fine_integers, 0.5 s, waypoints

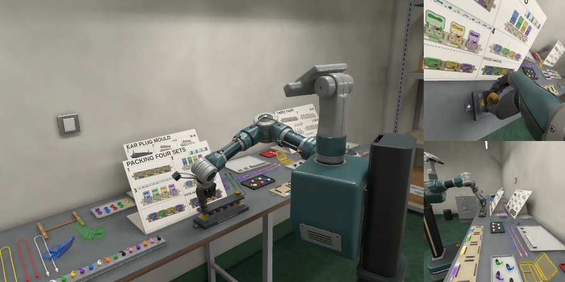R 549 -43 81, 2 0 -100, 62 -79 1, 20, tips 15 28 124, 24 62 125, 6 64 126, -10 43 56, -22 41 51. Base. Camera -186 807 668, 60 -75 -27, -79 -61 -5
54865,-4317,8073,29595,10262,221,1993,1462,2798,12424,2370,6161,12509,599,6421,12625,-984,4257,5604,-2165,4135,5086,0,0,0

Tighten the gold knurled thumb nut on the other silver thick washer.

54619,-4455,8073,29781,9690,156,543,2253,5263,11512,2243,5209,12133,501,4865,11932,-997,4283,5595,-2127,4137,5077,-7,0,-5
